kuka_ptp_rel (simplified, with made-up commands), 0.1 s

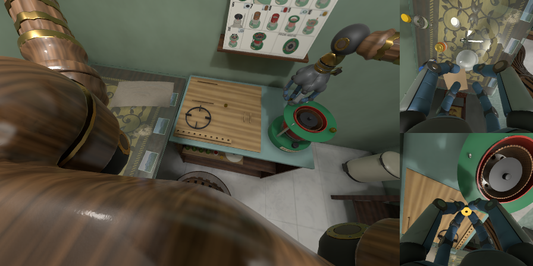R joints 49 104 -103 106 101 -73 -117, 667 -244 1021, 0 1 -100, -99 16 0, 19, tips 0 -19 178, 20 0 178, 0 19 178, -19 0 178. L joints 42 109 79 116 -112 -91 -2, -8 732 1211, 0 1 -100, 93 -37 0, 50, tips 0 35 179, 35 0 178, 0 -34 179, -35 0 179. Torso joints 334. Base. Camera 92 24 1557, 39 16 -91, 37 -93 0

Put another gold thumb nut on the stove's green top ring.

R: PTP_REL {A1 0.55, A2 -0.45, A3 0.20, A4 -1.48, A5 0.03, A6 -0.54, A7 -5.94}
R: GRIP(4.3)
L: PTP_REL {A1 0.02, A2 -0.13, A3 0.19, A4 0.12, A5 0.19, A6 0.14, A7 -0.07}
L: GRIP(50.2)
SET_torso({t1 2.2})
